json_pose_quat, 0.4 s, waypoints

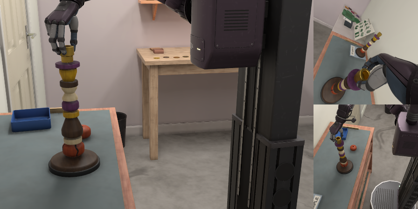R 471 30 1195, 0 0 -100, 60 80 0, 32, tips 14 17 105, 20 62 105, 5 62 105, -8 33 52, -18 33 46. Base. Camera 477 1033 1359, -22 -93 -30, -97 23 0
{"arm": {"position": [0.471, 0.030, 1.195], "rotation": [0.002, -0.313, -0.950, 0.001], "gripper": 0.032, "thumb": [0.014, 0.017, 0.105], "index": [0.020, 0.062, 0.105], "middle": [0.005, 0.062, 0.105], "ring": [-0.008, 0.033, 0.052], "little": [-0.018, 0.033, 0.046]}, "base": [0.000, 0.000, 0.000]}

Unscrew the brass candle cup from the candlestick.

{"arm": {"position": [0.470, 0.029, 1.194], "rotation": [0.002, -0.574, -0.819, 0.002], "gripper": 0.039, "thumb": [0.013, 0.013, 0.105], "index": [0.020, 0.065, 0.105], "middle": [0.005, 0.065, 0.105], "ring": [-0.008, 0.033, 0.053], "little": [-0.017, 0.033, 0.047]}}
